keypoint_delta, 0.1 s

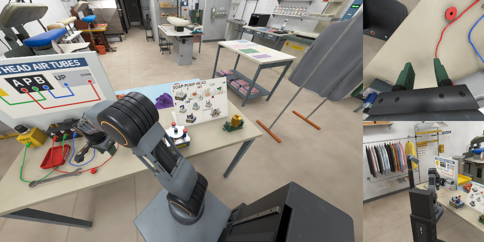R -374 547 328, 0 100 0, -98 0 21, 45. Base. Head -48 45. Camera 665, 0 71 70, 100 0 0

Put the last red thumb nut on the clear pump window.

R452518472501500516499500484 B500500500 E501500
